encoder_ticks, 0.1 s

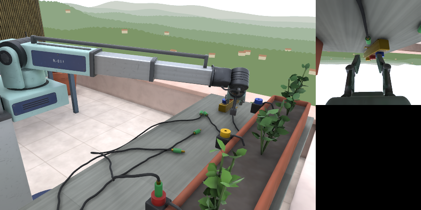R joints 60 85 206 192 49 -80 93, 635 -683 73, 70 26 -66, -35 94 0, 44. Torso joints 602. Base. Camera -373 -1021 477, 73 56 -39, 61 -79 1
2733,3020,206,192,2600,1140,3105,44,602,0,0,2048

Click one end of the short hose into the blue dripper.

2733,3011,207,193,2620,1147,3091,44,602,0,0,2048
